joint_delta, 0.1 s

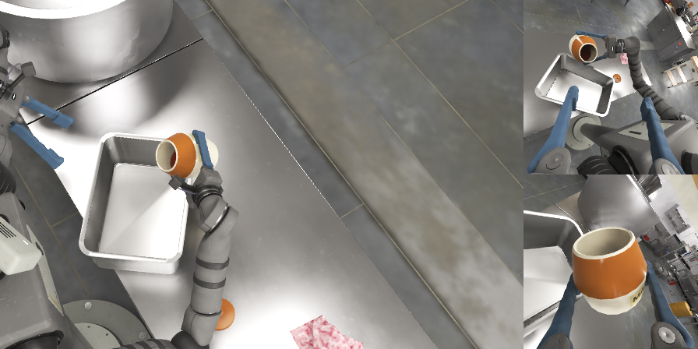R joints 52 5 -40 99 -129 83 -102, 509 189 261, 3 91 -41, 59 31 75, 119. L joints 100 74 -15 140 -85 117 36, 232 220 472, 54 -51 -67, -33 -86 39, 124. Camera 274 -541 1772, 23 37 -90, 92 -39 8

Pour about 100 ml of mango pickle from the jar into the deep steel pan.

R484513482547466448462490 L501499500500500501501500
